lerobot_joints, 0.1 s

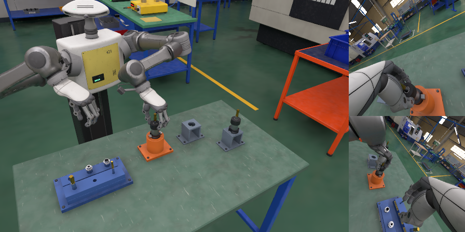R joints 49 84 -12 125 92 -85 31, 548 -351 253, -1 0 -100, 92 39 -1, 30, tips 15 28 134, 25 74 135, 7 74 135, -11 74 131. L joints 103 24 -81 99 68 -94 111, 640 -109 149, 0 0 -100, -96 -26 0, 34, tips 14 -25 134, 26 -74 135, 7 -76 136, -10 -44 67. Torso joints 603. Base. Camera 1235 -667 774, -54 61 -58, 73 68 4
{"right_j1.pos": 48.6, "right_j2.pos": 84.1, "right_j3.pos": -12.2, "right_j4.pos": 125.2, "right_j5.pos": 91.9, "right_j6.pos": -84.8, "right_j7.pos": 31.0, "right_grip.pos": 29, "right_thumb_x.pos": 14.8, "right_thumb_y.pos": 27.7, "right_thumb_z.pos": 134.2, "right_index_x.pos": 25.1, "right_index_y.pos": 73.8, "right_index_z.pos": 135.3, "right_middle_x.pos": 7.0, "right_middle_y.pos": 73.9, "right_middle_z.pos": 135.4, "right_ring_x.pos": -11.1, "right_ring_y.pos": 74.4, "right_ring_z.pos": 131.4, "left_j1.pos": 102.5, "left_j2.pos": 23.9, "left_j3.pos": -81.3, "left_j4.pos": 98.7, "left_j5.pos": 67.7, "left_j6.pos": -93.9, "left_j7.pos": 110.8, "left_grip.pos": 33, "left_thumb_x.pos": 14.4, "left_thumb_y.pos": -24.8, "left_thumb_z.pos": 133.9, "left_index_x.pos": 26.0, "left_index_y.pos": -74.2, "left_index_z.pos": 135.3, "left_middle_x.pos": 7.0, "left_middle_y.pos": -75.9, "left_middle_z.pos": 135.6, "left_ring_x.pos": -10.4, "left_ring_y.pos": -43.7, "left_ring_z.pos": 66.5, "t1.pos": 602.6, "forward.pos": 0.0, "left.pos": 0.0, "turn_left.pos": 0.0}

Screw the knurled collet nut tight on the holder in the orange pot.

{"right_j1.pos": 48.7, "right_j2.pos": 84.1, "right_j3.pos": -12.2, "right_j4.pos": 125.1, "right_j5.pos": 91.9, "right_j6.pos": -84.9, "right_j7.pos": 31.0, "right_grip.pos": 29, "right_thumb_x.pos": 14.4, "right_thumb_y.pos": 27.5, "right_thumb_z.pos": 133.4, "right_index_x.pos": 25.2, "right_index_y.pos": 74.3, "right_index_z.pos": 135.4, "right_middle_x.pos": 6.9, "right_middle_y.pos": 73.9, "right_middle_z.pos": 135.4, "right_ring_x.pos": -11.1, "right_ring_y.pos": 74.8, "right_ring_z.pos": 131.4, "left_j1.pos": 100.1, "left_j2.pos": 29.6, "left_j3.pos": -80.8, "left_j4.pos": 103.7, "left_j5.pos": 63.7, "left_j6.pos": -81.0, "left_j7.pos": 92.3, "left_grip.pos": 18, "left_thumb_x.pos": 15.4, "left_thumb_y.pos": -41.9, "left_thumb_z.pos": 129.9, "left_index_x.pos": 25.0, "left_index_y.pos": -66.2, "left_index_z.pos": 133.3, "left_middle_x.pos": 6.7, "left_middle_y.pos": -65.1, "left_middle_z.pos": 132.5, "left_ring_x.pos": -10.4, "left_ring_y.pos": -43.7, "left_ring_z.pos": 63.5, "t1.pos": 602.3, "forward.pos": 0.1, "left.pos": 0.0, "turn_left.pos": 0.0}
